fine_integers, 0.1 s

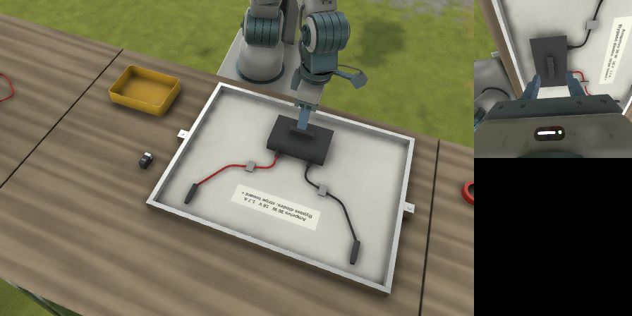R 428 198 118, -1 0 -100, 100 -7 -1, 52. Camera 1059 218 782, -56 -16 -81, -30 95 2
42777,19794,11788,-22950,-21385,54,5228

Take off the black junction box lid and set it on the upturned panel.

42664,19759,11439,-22960,-21371,48,5228
